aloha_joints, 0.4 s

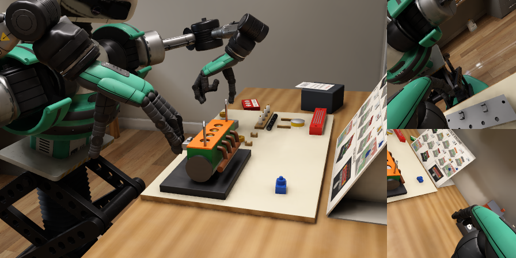R joints 122 93 -76 107 107 -83 -12, 459 -398 1027, 0 1 -100, 87 50 1, 96, tips 15 -12 123, 21 106 124, 4 106 125, -13 107 122, -28 104 102. L joints 113 53 -86 106 133 -115 -109, 389 195 930, -1 0 -100, 100 10 -1, 66, tips 15 -6 125, 23 -87 126, 6 -87 125, -10 -40 66, -22 -39 60. Torso joints 141. Base. Camera 759 -907 1256, -35 87 -34, 93 36 -6
[1.969, 0.921, -1.500, 1.859, 2.315, -2.003, -1.911, 0.69, 0.015, -0.006, 0.125, 0.023, -0.087, 0.126, 0.006, -0.087, 0.125, -0.010, -0.040, 0.066, -0.022, -0.039, 0.060, 2.131, 1.629, -1.324, 1.871, 1.876, -1.451, -0.208, 1.00, 0.015, -0.012, 0.123, 0.021, 0.106, 0.124, 0.004, 0.106, 0.125, -0.013, 0.107, 0.122, -0.028, 0.104, 0.102, 0.141, 0.000, 0.000, 0.000]

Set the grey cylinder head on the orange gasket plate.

[2.079, 0.908, -1.761, 1.910, 2.227, -1.930, -2.187, 0.69, 0.015, -0.007, 0.124, 0.023, -0.087, 0.126, 0.006, -0.088, 0.125, -0.010, -0.040, 0.066, -0.021, -0.038, 0.059, 2.133, 1.629, -1.322, 1.870, 1.876, -1.453, -0.208, 1.00, 0.015, -0.012, 0.123, 0.021, 0.106, 0.124, 0.004, 0.106, 0.125, -0.013, 0.107, 0.122, -0.028, 0.104, 0.102, 0.140, 0.000, 0.000, 0.000]
